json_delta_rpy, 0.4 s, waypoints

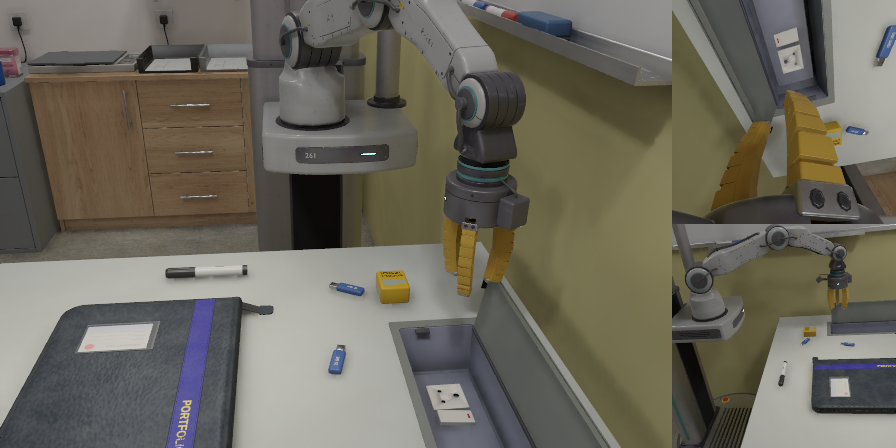R 601 180 851, 0 0 -100, 0 -100 0, 38. Camera 1303 -71 1275, -90 9 -43, 10 100 0

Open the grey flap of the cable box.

{"arm": {"position": {"x": 4.8, "y": -42.7, "z": 6.0}, "rotation": {"roll": -0.1, "pitch": 0.0, "yaw": -6.9}, "grip": 0.45}}
